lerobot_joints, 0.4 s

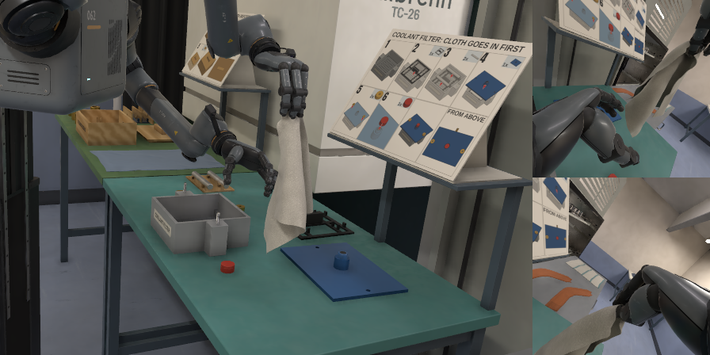R joints 127 15 -107 103 94 -106 154, 505 33 1194, 25 -35 -90, 52 -74 43, 0, tips 13 38 124, 24 49 124, 6 51 126, -13 48 120. L joints -26 62 -25 121 -36 5 143, 409 154 1002, 14 -86 -50, -99 -15 0, 75, tips 17 -1 124, 28 -92 125, 6 -93 125, -17 -93 121. Torso joints 785. Base. Camera 558 -1060 1366, -9 96 -28, 99 12 10
{"right_j1.pos": 127.1, "right_j2.pos": 15.2, "right_j3.pos": -107.4, "right_j4.pos": 103.2, "right_j5.pos": 93.8, "right_j6.pos": -105.5, "right_j7.pos": 154.4, "right_grip.pos": 0, "right_thumb_x.pos": 13.1, "right_thumb_y.pos": 37.6, "right_thumb_z.pos": 123.6, "right_index_x.pos": 23.6, "right_index_y.pos": 48.5, "right_index_z.pos": 124.3, "right_middle_x.pos": 5.6, "right_middle_y.pos": 50.8, "right_middle_z.pos": 126.0, "right_ring_x.pos": -12.6, "right_ring_y.pos": 47.6, "right_ring_z.pos": 120.5, "left_j1.pos": -25.9, "left_j2.pos": 62.1, "left_j3.pos": -25.1, "left_j4.pos": 120.9, "left_j5.pos": -36.3, "left_j6.pos": 5.0, "left_j7.pos": 143.2, "left_grip.pos": 78, "left_thumb_x.pos": 17.1, "left_thumb_y.pos": -1.1, "left_thumb_z.pos": 123.8, "left_index_x.pos": 27.7, "left_index_y.pos": -92.4, "left_index_z.pos": 124.7, "left_middle_x.pos": 5.6, "left_middle_y.pos": -93.1, "left_middle_z.pos": 124.5, "left_ring_x.pos": -16.7, "left_ring_y.pos": -93.2, "left_ring_z.pos": 121.0, "t1.pos": 785.1, "forward.pos": 0.0, "left.pos": 0.0, "turn_left.pos": 0.0}

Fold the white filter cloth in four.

{"right_j1.pos": 127.1, "right_j2.pos": 15.3, "right_j3.pos": -107.4, "right_j4.pos": 103.3, "right_j5.pos": 93.8, "right_j6.pos": -105.5, "right_j7.pos": 154.4, "right_grip.pos": 0, "right_thumb_x.pos": 21.8, "right_thumb_y.pos": 73.7, "right_thumb_z.pos": 105.6, "right_index_x.pos": 21.8, "right_index_y.pos": 27.4, "right_index_z.pos": 113.2, "right_middle_x.pos": 5.6, "right_middle_y.pos": 37.2, "right_middle_z.pos": 118.6, "right_ring_x.pos": -12.2, "right_ring_y.pos": 48.3, "right_ring_z.pos": 120.4, "left_j1.pos": -24.6, "left_j2.pos": 59.7, "left_j3.pos": -27.6, "left_j4.pos": 120.3, "left_j5.pos": -37.4, "left_j6.pos": 1.1, "left_j7.pos": 142.7, "left_grip.pos": 72, "left_thumb_x.pos": 17.1, "left_thumb_y.pos": -5.1, "left_thumb_z.pos": 123.8, "left_index_x.pos": 27.7, "left_index_y.pos": -87.4, "left_index_z.pos": 124.7, "left_middle_x.pos": 5.6, "left_middle_y.pos": -88.1, "left_middle_z.pos": 124.5, "left_ring_x.pos": -16.7, "left_ring_y.pos": -88.2, "left_ring_z.pos": 121.0, "t1.pos": 785.0, "forward.pos": 0.2, "left.pos": 0.0, "turn_left.pos": 0.0}
